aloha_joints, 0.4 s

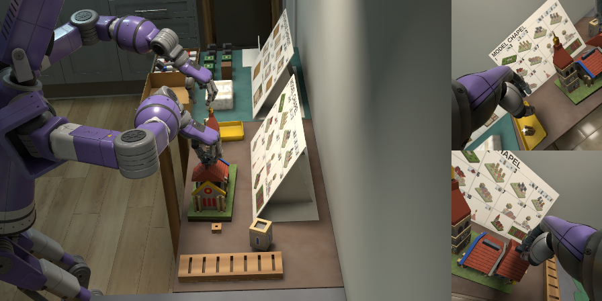R joints 126 64 -106 125 -125 92 -80, 474 -286 183, -1 -4 -100, 78 -62 2, 2, tips 15 35 124, 24 51 125, 7 53 124, -10 33 67. L joints 123 24 -100 84 85 -51 24, 595 -13 211, 0 0 -100, -76 65 0, 28, tips 15 -25 124, 23 -68 126, 6 -69 125, -9 -40 66. Torso joints 454. Base. Camera -103 -1550 1166, 37 74 -57, 87 -49 -7
[2.149, 0.426, -1.742, 1.466, 1.490, -0.882, 0.414, 0.30, 0.015, -0.025, 0.124, 0.023, -0.068, 0.126, 0.006, -0.069, 0.125, -0.009, -0.040, 0.066, 2.207, 1.115, -1.850, 2.190, -2.184, 1.602, -1.397, 0.02, 0.015, 0.035, 0.124, 0.024, 0.051, 0.125, 0.007, 0.053, 0.124, -0.010, 0.033, 0.067, 0.454, 0.000, 0.000, 0.000]

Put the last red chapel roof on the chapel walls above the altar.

[2.149, 0.427, -1.742, 1.467, 1.490, -0.882, 0.414, 0.29, 0.015, -0.025, 0.124, 0.023, -0.068, 0.126, 0.007, -0.068, 0.126, -0.009, -0.039, 0.066, 2.173, 1.112, -1.863, 2.188, -2.219, 1.582, -1.376, 0.00, 0.019, 0.060, 0.113, 0.020, 0.038, 0.119, 0.005, 0.042, 0.118, -0.010, 0.033, 0.066, 0.454, 0.000, 0.000, 0.000]
